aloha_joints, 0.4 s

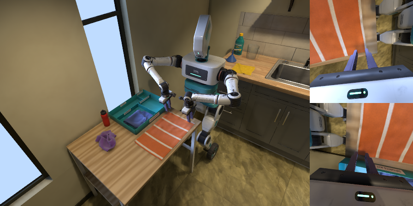R joints 107 30 -115 108 -70 73 -20, 376 -116 73, -18 0 -98, 98 -1 -18, 30. L joints 93 32 -98 107 100 -86 -17, 376 109 72, -18 0 -98, -98 1 18, 30. Torso joints 330. Base. Camera 1356 675 1132, -56 -55 -62, -65 75 -7
[1.619, 0.563, -1.717, 1.861, 1.751, -1.495, -0.299, 0.24, 1.864, 0.525, -2.010, 1.876, -1.228, 1.283, -0.352, 0.23, 0.330, 0.000, 0.000, 0.000]

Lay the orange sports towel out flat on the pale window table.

[1.642, 0.581, -1.718, 1.944, 1.677, -1.468, -0.227, 0.24, 1.900, 0.539, -2.018, 1.957, -1.307, 1.241, -0.268, 0.23, 0.330, 0.000, 0.000, 0.000]
